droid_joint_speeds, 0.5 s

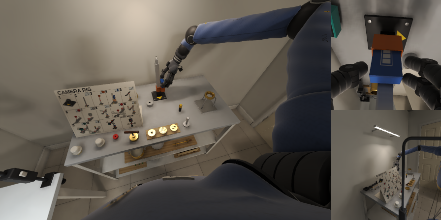R joints 107 45 -117 99 -45 28 -30, 805 -150 135, -2 55 -84, -100 -4 0, 56, tips 0 -40 176, 15 39 178, -15 39 178. Torso joints 629. Base. Camera 131 -23 658, 61 -13 -78, -22 -98 0

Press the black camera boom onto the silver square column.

[0.20, 0.07, 0.05, 0.12, -0.16, 0.00, 0.21, 0.63, 0.000, 0.000, 0.000, 0.000, 0.000, 0.000, 0.000, 0.000, 0.000, 0.001, 0.000, 0.000, 0.000]
